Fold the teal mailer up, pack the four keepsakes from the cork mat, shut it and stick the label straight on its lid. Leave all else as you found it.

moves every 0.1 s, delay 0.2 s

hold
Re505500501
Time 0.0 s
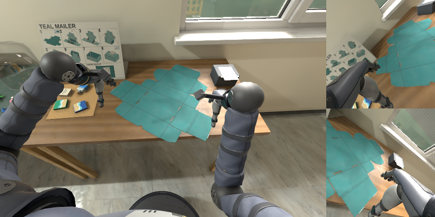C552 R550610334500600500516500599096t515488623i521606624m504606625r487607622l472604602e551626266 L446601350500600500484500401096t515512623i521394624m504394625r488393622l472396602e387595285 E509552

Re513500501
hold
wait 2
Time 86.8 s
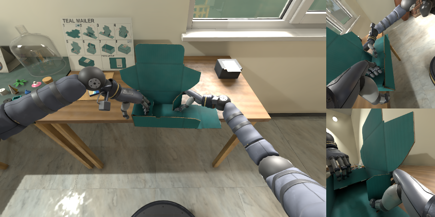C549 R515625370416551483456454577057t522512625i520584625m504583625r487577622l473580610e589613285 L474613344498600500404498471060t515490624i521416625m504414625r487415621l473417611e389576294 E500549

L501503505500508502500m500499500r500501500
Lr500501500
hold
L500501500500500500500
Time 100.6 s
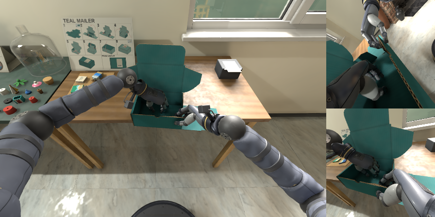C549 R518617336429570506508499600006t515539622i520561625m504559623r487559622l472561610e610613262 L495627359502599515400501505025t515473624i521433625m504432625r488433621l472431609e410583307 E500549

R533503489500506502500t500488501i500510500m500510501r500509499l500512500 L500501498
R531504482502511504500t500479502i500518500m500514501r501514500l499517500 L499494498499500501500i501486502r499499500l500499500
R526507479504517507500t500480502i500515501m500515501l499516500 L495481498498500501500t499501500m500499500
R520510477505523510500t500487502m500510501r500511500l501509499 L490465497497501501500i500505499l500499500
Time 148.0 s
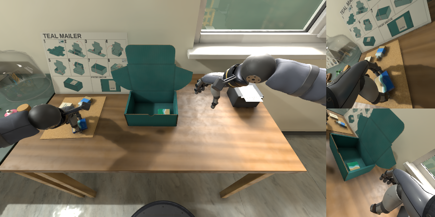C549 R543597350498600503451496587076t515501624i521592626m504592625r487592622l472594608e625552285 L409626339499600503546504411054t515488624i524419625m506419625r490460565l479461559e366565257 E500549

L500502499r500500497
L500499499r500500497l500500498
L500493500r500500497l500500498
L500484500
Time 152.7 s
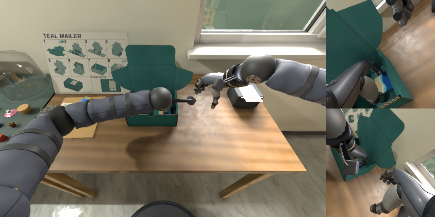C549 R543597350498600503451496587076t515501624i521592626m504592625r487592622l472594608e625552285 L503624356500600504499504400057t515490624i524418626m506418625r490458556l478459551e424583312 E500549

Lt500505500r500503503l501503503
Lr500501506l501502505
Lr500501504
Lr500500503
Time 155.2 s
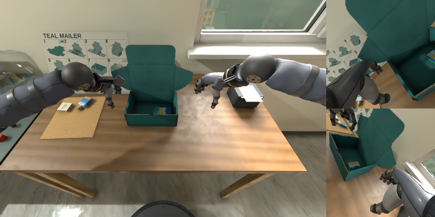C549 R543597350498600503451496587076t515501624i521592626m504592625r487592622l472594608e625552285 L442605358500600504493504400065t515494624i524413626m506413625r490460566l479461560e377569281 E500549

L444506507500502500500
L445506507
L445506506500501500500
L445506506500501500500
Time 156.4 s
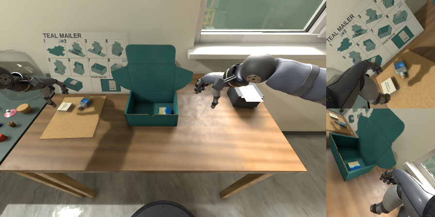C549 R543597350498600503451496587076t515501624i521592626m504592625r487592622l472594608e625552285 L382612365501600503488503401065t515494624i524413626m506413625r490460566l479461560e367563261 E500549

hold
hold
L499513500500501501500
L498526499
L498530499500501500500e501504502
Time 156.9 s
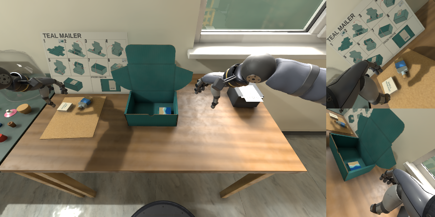C549 R543597350498600503451496587076t515501624i521592626m504592625r487592622l472594608e625552285 L382612365501600504488504401065t515494624i524413626m506413625r490460566l479461560e367564261 E500549

L498525500t500496500i500504500m500504500e501503501
L499518500t500488500i500511500m500512500e501503501
L500514499i500511500m500512500
L500508500t500489500i500512500m500512500
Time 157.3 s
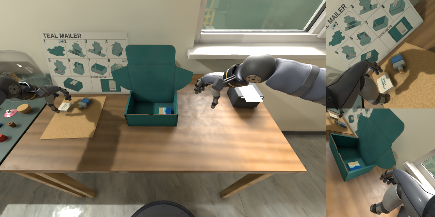C549 R543597350498600503451496587076t515501624i521592626m504592625r487592622l472594608e625552285 L381625365500600503486503401057t515490625i524417626m506417625r490460566l479461560e367566261 E500549

L500504500t500502500i500506500m500502500
Lt501493499i499503499m500502499r500500499l500500499
Lt501485498i499505499m500505498r500500497l501500497
Lt502478496i499508498m499508497
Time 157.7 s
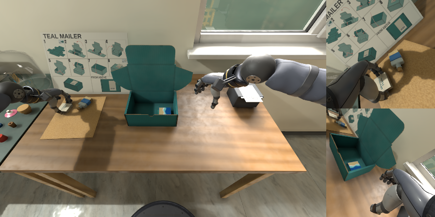C549 R543597350498600503451496587076t515501624i521592626m504592625r487592622l472594608e625553285 L381626365500600504486504401047t515486625i524424626m507424626r490460566l479461560e367567262 E500549

Lr500500497l501499497
L500502500t502478496i499511498m500510498r500500497l501500497
L500499500t501479496r500500497
L500493500r500500497l500500498
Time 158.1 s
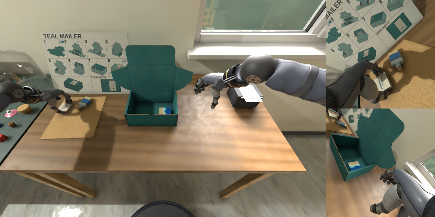C549 R543597350498600503451496587076t515501624i521592626m504592625r487592622l472594608e625553285 L381627365500600503486503401045t515484624i524424625m506424625r490460562l479461556e367566262 E500549

L500484501r500500497l500500498
L500475500
L501472499r500499498l500499498
L500480500
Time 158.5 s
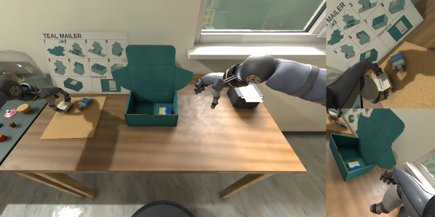C549 R543597350498600503451496587076t515501624i521592626m504592625r487592622l472594608e625552285 L381619365500600503486503401045t515484624i524424625m507424625r491460559l479461553e367565261 E500549

L500490501
L500497500t502479496r499499499l500499499
hold
hold
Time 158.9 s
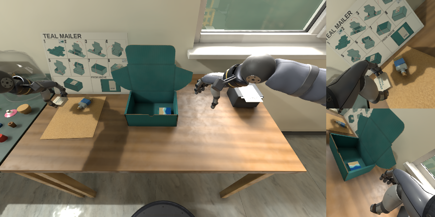C549 R543597350498600503451496587076t515501624i521592626m504592625r487592622l472594608e625552285 L381615365500600503486503401045t515484624i524424625m507424625r490459557l479460552e367564260 E500549

L522496497m499511497r500499499l500499499
L545493495500499500500
L555491494
L554491493500498500500
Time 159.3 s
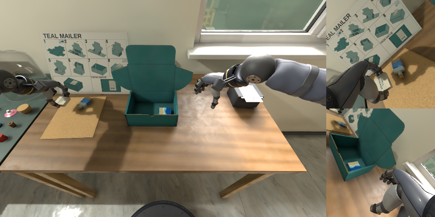C549 R543597350498600503451496587076t515501624i521592626m504592625r487592622l472594608e625553285 L393613363500600503487503401045t515484624i524424625m506424625r490458556l478458551e367564261 E500549

L553491493
L553492494500499500500e506503517
L553492494500498500500e508502521
L554491493e511506524
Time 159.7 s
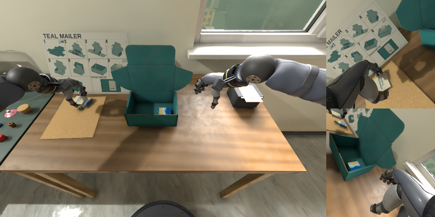C549 R543597350498600503451496587076t515501624i521592626m504592625r487592622l472594608e625552285 L414610361500600504489504401045t515484624i524424625m506424625r490458556l478458550e369565266 E500549

L554491493500499499500e515508528
L553492494499499499500
L553492494499498500500
L553492493
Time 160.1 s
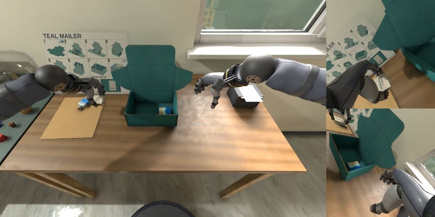C549 R543597350498600503451496587076t515501624i521592626m504592625r487592622l472594608e625552285 L437606358501600504492504400045t515484624i524424625m506424625r490458556l478458550e375568278 E500549

L554492494500499500500
L554494495500499500500e533504537
L554496496500498500500e537503537
L553497498e542504535
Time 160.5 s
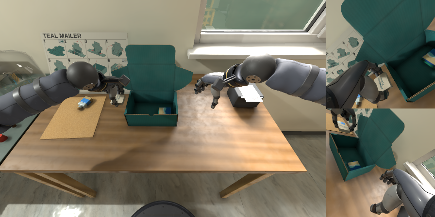C549 R543597350498600503451496587076t515501624i521592626m504592625r487592622l472594608e625552285 L460603355500600503494503400045t515484624i524424625m506424625r490458556l478458550e387571294 E500549

L554499499500499500500e544504532
L554500499500498500500e546504529
L553501499e548503526
L550503500501499500500e547502521
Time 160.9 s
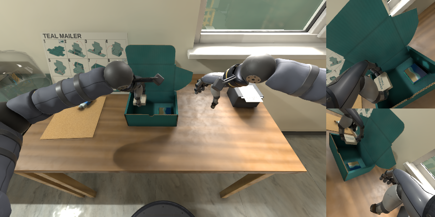C549 R543597350498600503451496587076t515501624i521592626m504592625r487592622l472594608e625552285 L487602355500600503497503400045t515484624i524424625m506424625r490458556l478458550e406573308 E500549

L541513501501499500500e538506513
L530523501e527511506
L516532501e514515500
L506535501
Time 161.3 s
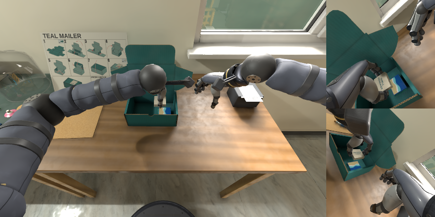C549 R543597350498600503451496587076t515501624i521592626m504592625r487592622l472594608e625552285 L502608355500600504498504400045t515484624i524424625m506424625r490458556l478458550e422575314 E500549

L500530501
L500520500
L500510500
hold
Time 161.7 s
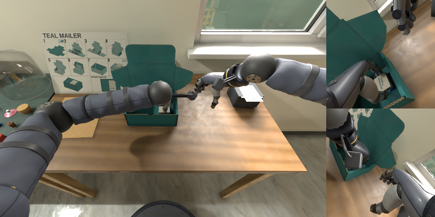C549 R543597350498600503451496587076t515501624i521592626m504592625r487592622l472594608e625552285 L503620356500600504498504400045t515484624i524424625m506424625r490458556l478458550e424581312 E500549

hold
hold
L499500500500499500500
Lt500484498i500508499m500508498r500499500
Lt500495500i500503500m500503500
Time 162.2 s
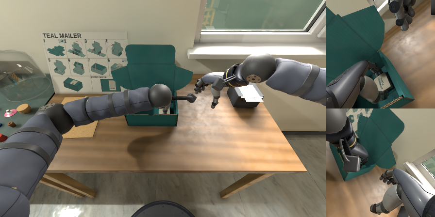C549 R543597350498600503451496587076t515501624i521592626m504592625r487592622l472594608e625552285 L503621356500600504499504400045t515484624i524424625m506424625r490458556l478458550e424582312 E500549

Lt500501500i500499500m500499500r500501500
Lt500502500i500498500m500498500r500501500
Lt500503500i500496500m500497500
Lt500504500i500496500m500496500
Lt500507500i500492500m500491500r500500503l501502502
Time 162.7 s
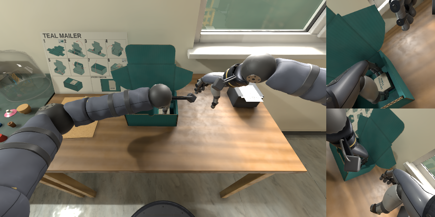C549 R543597350498600503451496587076t515501624i521592626m504592625r487592622l472594608e625552285 L503621356500600504499504400050t515487624i524422625m506422625r490458556l478458550e424582312 E500549

Lt500505500m500493500r500501503l501502505
Lr500501507
Ll500501506
hold
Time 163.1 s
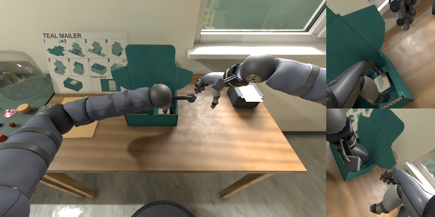C549 R543597350498600503451496587076t515501624i521592626m504592625r487592622l472594608e625552285 L503621356500600504499504400063t515493625i524414625m506414625r490459560l479460554e424582312 E500549

Lr500500502l500500503
L500499500r500500502l500500502
L500497500
L500494500r500500502
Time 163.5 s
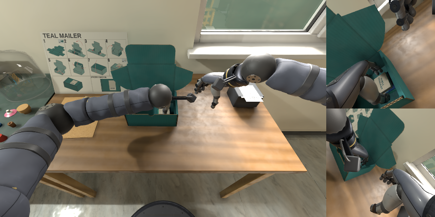C549 R543597350498600503451496587076t515501624i521592626m504592625r487592622l472594608e625552285 L503621356500600504499504400064t515493624i524414625m506414625r490460564l479461559e424582312 E500549

L500486499
L500477498
L496468498500499500500e498483505
L490465498500497499500t500496500i500504500m500504500e494481504
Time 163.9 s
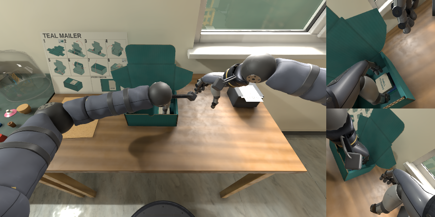C549 R543597350498600503451496587076t515501624i521592626m504592625r487592622l472594608e625552285 L503616355500600504499504400064t515493624i524414625m506414625r490460566l478461560e424580313 E500549

L478472499501493498500t500495500
L466482500501489498500t500498500i500501500m500501500
L455491500502485497500t501492500i499504500m500504499r500500498l500500499
L449497500502483497500t500497500i500502500m500502500r500500499l501500500
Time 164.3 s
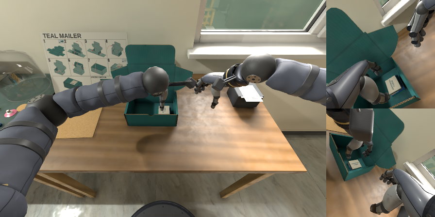C549 R543597350498600503451496587076t515501624i521592626m504592625r487592622l472594608e625552285 L494603355502600505509505401057t515490624i524417625m506417626r490460566l478461560e417574313 E500549

L447500500502482497500t501491499i500505499m500506499r500500498l501500498e465501482
L447501500502482497500t500503500i500499500m500499500r500500501l500500501e465500480
L448501502502482497500e468501479
L448502505502482496500l500500501e471501478
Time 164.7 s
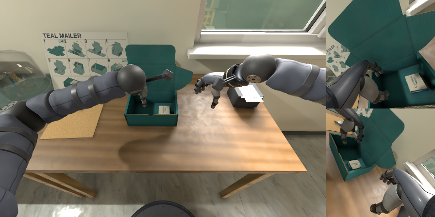C549 R543597350498600503451496587076t515501624i521592626m504592625r487592622l472594608e625552285 L475602355505599509532507406047t515483624i524421625m506421625r490460565l479461559e402575305 E500549

L449504509503483496500t500502500e472500477
L450506511502483497500e476500479
L450507514502482497500e480500481
L450507515502482497500e482499482
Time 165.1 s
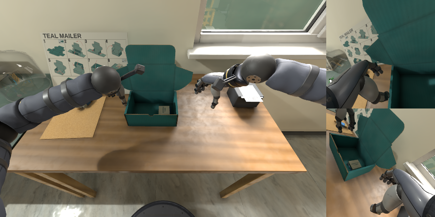C549 R543597350498600503451496587076t515501624i521592626m504592625r487592622l472594608e625552285 L450604359508599515559508419055t515488624i523418625m506419625r490460566l479461560e390576295 E500549

L450507515503482497500
L451507515503482497500
L450507515503482497500
L451506515503483497500
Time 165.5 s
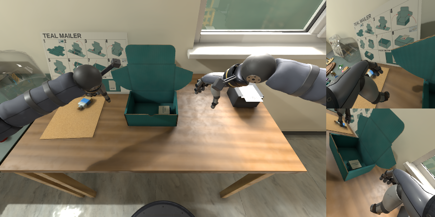C549 R543597350498600503451496587076t515501624i521592626m504592625r487592622l472594608e625552285 L431607365508598520576507436055t515488624i523418625m506419625r490460566l479461560e383576288 E500549

L454506513502484497500e493497492
L459505512502485497500e495496495
L473504508502490498500
L487502504501495499500
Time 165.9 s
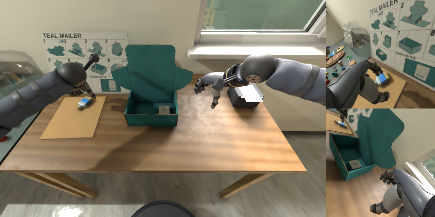C549 R543597350498600503451496587076t515501624i521592626m504592625r487592622l472594608e625552285 L410609371507597525590504457055t515488624i523418625m506419625r490460566l479461560e380575284 E500549

L495500501
hold
hold
hold
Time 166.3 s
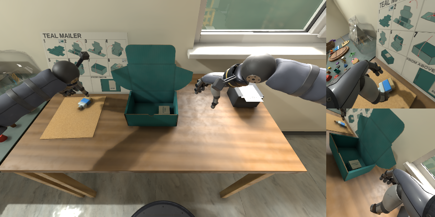C549 R543597350498600503451496587076t515501624i521592626m504592625r487592622l472594608e625552285 L404610373507596527593503464055t515488624i523418625m506418625r490460566l479461560e380575283 E500549

L499513502500498500500
L498526503500497500500
L498530503500498500500
L499526502t500495500i500504500m500504500
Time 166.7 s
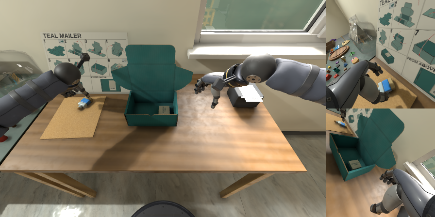C549 R543597350498600503451496587076t515501624i521592626m504592625r487592622l472594608e625552285 L404616374507596527594503466055t515488624i523418625m506418625r490460566l479461560e381577284 E500549

L500519500500499500500t500488500i500512500m500512500
L500513499t500488500i500512500
L500508500t500489500i500512500m500505501
L500505500t500498499i500501499m500501499
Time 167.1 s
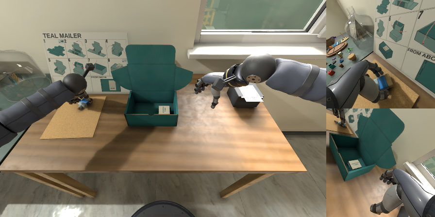C549 R543597350498600503451496587076t515501624i521592626m504592625r487592622l472594608e625552285 L403625374506596527595503468038t515481625i524427626m507427625r490460566l479461560e382580284 E500549

Lt501490497i499504498m500504498r500500498l500500498
Lt501482496i499508498m499508497r500500497
Lt501480495i499510498m499509497l501500497
Lt501480496r500500497
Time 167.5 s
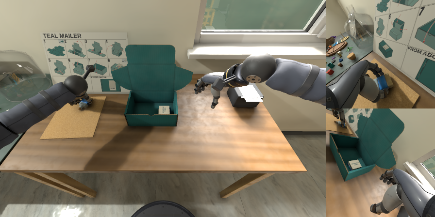C549 R543597350498600503451496587076t515501624i521592626m504592625r487592622l472594608e625552285 L403625374506596527595503467037t515480624i524428625m506427625r490460564l479461558e382581283 E500549

L500501500i499510498m500509498r500500497l501499497
L500498500
L500492500r500500497l500500498
L500484500l500500498
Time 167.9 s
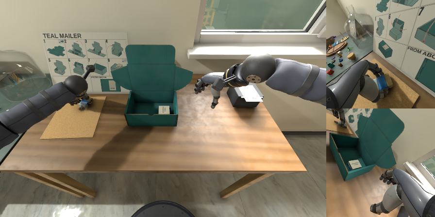C549 R543597350498600503451496587076t515501624i521592626m504592625r487592622l472594608e625552285 L403625374506596527594503467037t515479624i524428625m506427625r490460561l479460555e382581284 E500549

L500475500r500500497l500500498e497489502
L500472499e497488502
L500479499r499499498l500499498e498492501
L500489500e499495501
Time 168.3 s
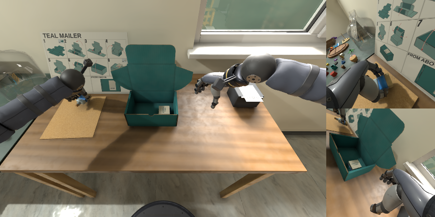C549 R543597350498600503451496587076t515501624i521592626m504592625r487592622l472594608e625552285 L403616374506596527595503467037t515479624i524428625m506427625r491460558l479460553e381577284 E500549

Le500498501
Lr500499499l500499499
hold
hold
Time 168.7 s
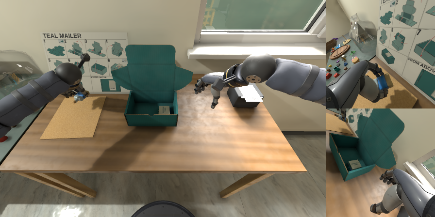C549 R543597350498600503451496587076t515501624i521592626m504592625r487592622l472594608e625552285 L403613374506596527594503467037t515479624i524428625m506427625r490458556l478458551e381576284 E500549

L519494491500509500500r500498499
L538488482500518500500
L545485478501521500500
L545485479500521500500
L545485480500521500500e499496500
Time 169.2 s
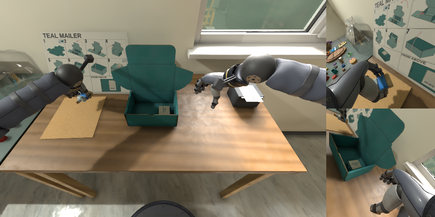C549 R543597350498600503451496587076t515501624i521592626m504592625r487592622l472594608e625552285 L414610369510596526588503452037t515479624i524428625m506427625r490457556l478458551e379576282 E500549

L545485481500521500500e499494502
L545487481500521500500
L546488483499521500500
L548491488499521499500
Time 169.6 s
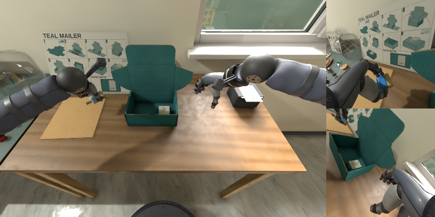C549 R543597350498600503451496587076t515501624i521592626m504592625r487592622l472594608e625552285 L436603359518596521566504425037t515479624i524428625m506427625r490457555l478458551e379574283 E500549

L549495493500521499500
L550498497500521500500e515503518
L551499499500521500500e519502521
L552499500500521499500e521503521
